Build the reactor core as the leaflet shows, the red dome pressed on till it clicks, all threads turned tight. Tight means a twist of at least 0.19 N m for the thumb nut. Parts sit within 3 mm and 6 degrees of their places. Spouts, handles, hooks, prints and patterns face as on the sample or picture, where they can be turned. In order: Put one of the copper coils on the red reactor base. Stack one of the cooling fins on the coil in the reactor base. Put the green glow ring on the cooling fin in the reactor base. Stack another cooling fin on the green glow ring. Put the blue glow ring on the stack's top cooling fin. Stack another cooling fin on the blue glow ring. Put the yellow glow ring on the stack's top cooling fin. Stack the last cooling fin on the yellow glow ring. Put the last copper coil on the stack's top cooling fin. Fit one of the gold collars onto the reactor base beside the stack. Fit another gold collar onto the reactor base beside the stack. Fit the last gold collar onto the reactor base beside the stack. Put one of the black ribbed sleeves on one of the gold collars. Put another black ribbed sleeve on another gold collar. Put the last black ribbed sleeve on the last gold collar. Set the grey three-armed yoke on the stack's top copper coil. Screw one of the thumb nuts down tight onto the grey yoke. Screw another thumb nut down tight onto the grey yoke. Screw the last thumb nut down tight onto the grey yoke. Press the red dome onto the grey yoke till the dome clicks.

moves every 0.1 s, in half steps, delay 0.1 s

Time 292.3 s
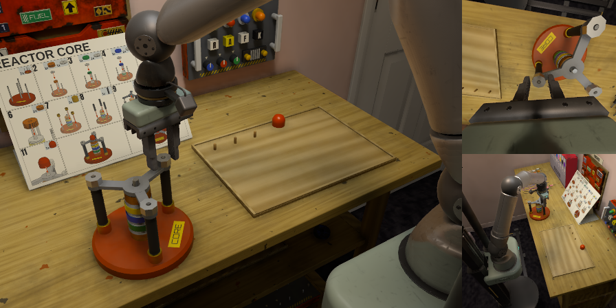C536 R471624412500600500438500422037e553528403

R500500500
hold
hold
R500500500500526500463
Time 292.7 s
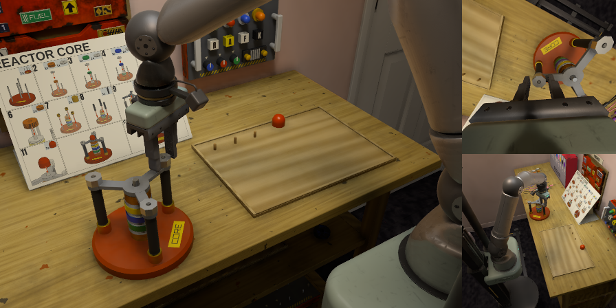C536 R471623412500600500448500415037e553528403

R500500500500554500500
R500500500500576500500
R500500500500590500500
R500500500500596500500
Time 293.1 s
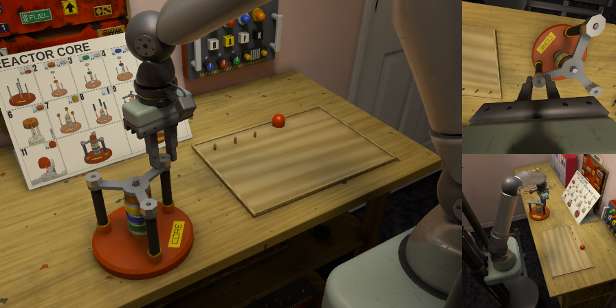C536 R471624412500600500416500446026e553527400

R500500500500598500500
R500500500500598500500
R500500500500598500500
R500500500500598500500e493498475
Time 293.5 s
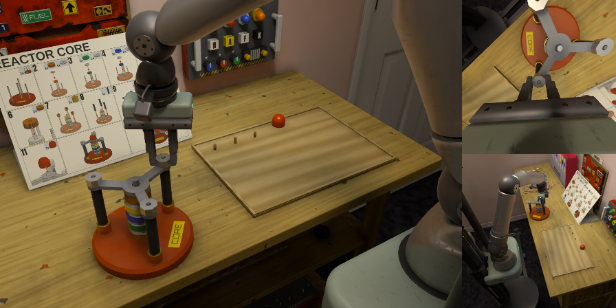C536 R471624412500600500402500518026e552527396

R500500500500600500500
R500500500500598500500
R500500500500598500500
R500500500500598500500
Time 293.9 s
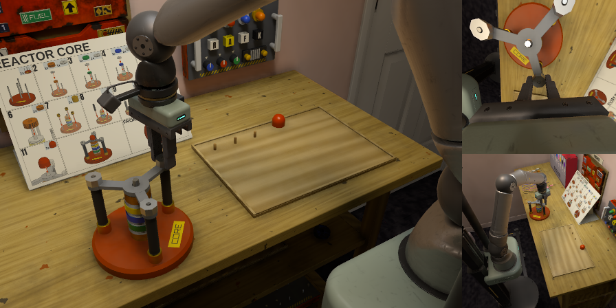C536 R471624412500600500441500581026e551526391

R500500500500598500500
R500500500500598500500
R500500500500596500500
R500500500500586500500
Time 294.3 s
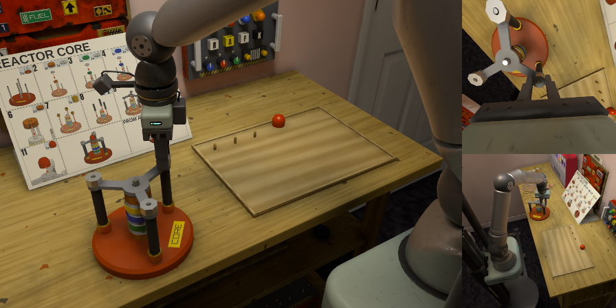C536 R471624412500600500513500599026e550526388

R500500500500574500500
R500500500500568500500
R500500500500566500500
R500500500500558500500
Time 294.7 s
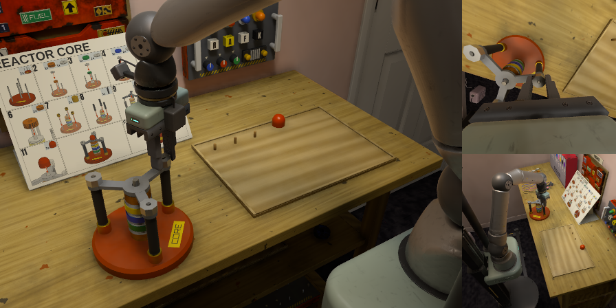C536 R471624412500600500564500577026e549527386

R500500500500548500500
R500500500500542500500
R500500500500538500500
R500500500500536500500
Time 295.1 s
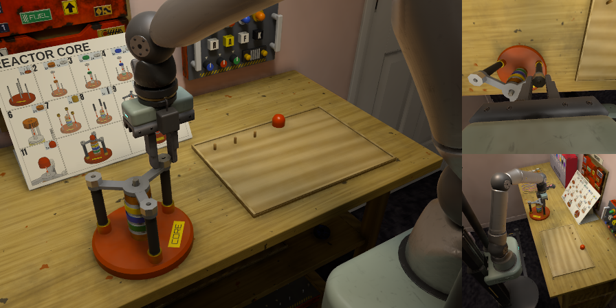C536 R471624412500600500588500548026e548527384

R500500500500534500500
R500500500500526500500
R500500500500516500500e495502491
R500500500500512500500
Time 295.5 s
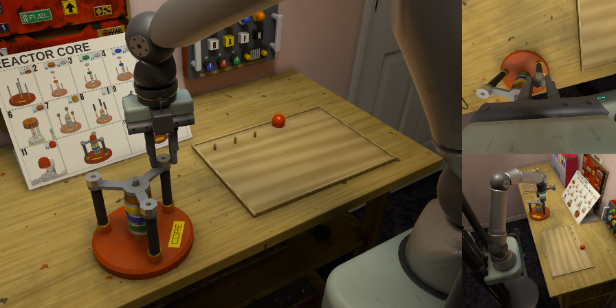C536 R471624412500600500596500527026e548527382

R500500500500512500500
R500500500500512500500
R500500500500514500500
R500500500500522500500
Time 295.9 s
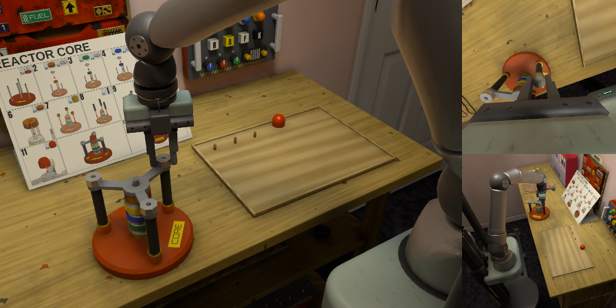C536 R471624412500600500598500518026e548527382

R500500500500530500500
R500500500500534500500
R500500500500536500500
R500500500500538500500
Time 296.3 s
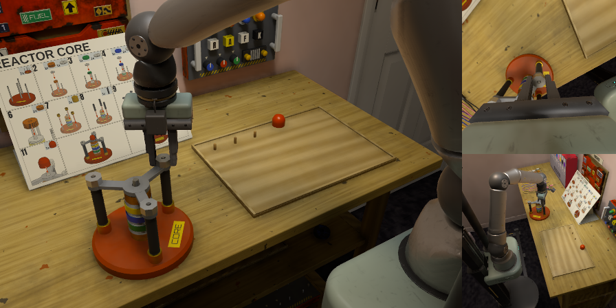C536 R471624412500600500600500495026e547527381

R500500500500536500500
R500500500500526500500
R500500500500518500500
R500500500500514500500
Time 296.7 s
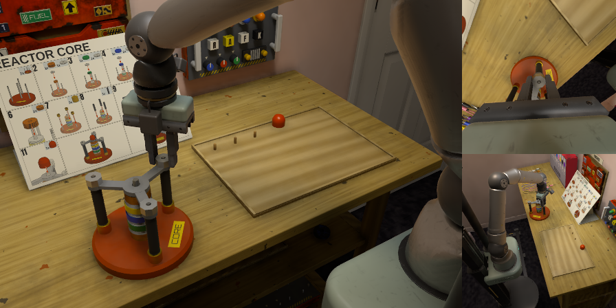C536 R471624412500600500596500473026e547527380

R500500500500514500500
R500500500500514500500
R500500500500514500500
R500500500500516500500
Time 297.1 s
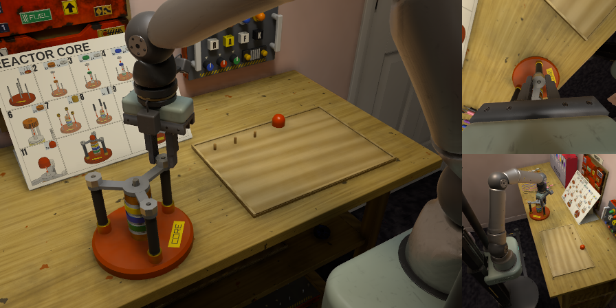C536 R471624412500600500594500465026e547527379

R500500500500500500500
hold
hold
hold
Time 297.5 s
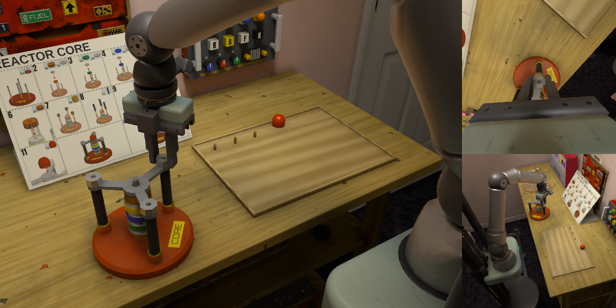C536 R471624412500600500593500463025e547527379

hold
R500500500500498500500
R500500500500504500500
R500500500500510500500
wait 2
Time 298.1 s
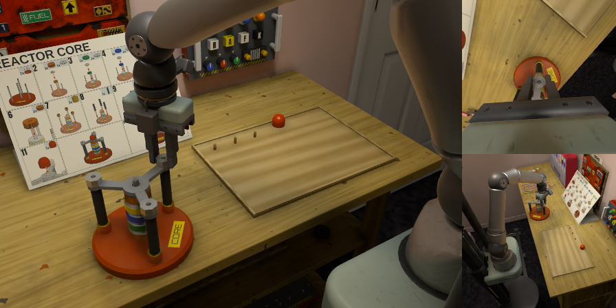C536 R471624412500600500592500460025e547527379

hold
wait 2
R500500500500504500512
hold
hold
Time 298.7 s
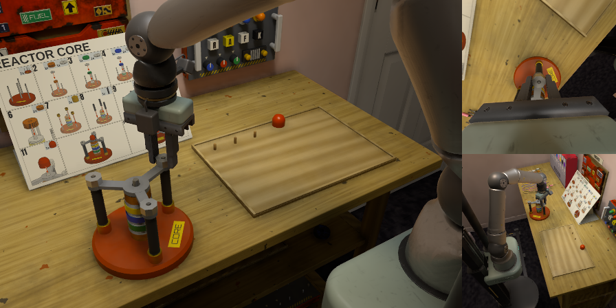C536 R471624412500600500591500459037e547527379

hold
hold
hold
R501486502
R507472508
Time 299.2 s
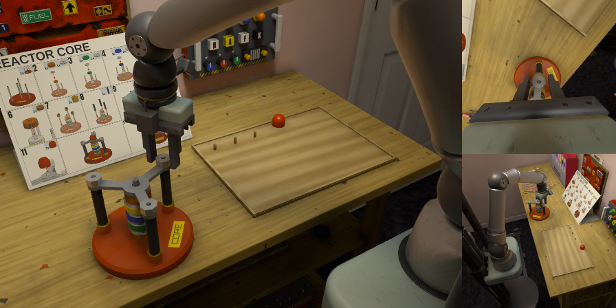C536 R471623412500600500591500459037e547527379

R523460528500498500500
R539458552500492500515
R552474571500482500500
R560496581500476500500
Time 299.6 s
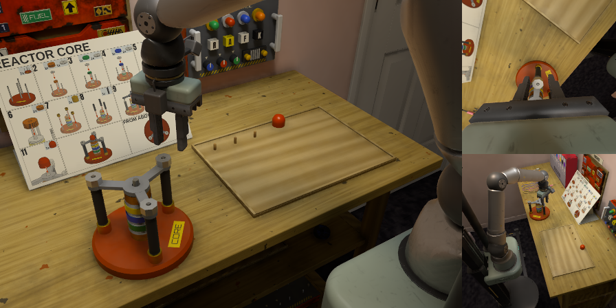C536 R477615420500600500593500463053e553524382

R561512583500472500500
R561518583500470500500
R560522581500470500500
R560526581499468498500
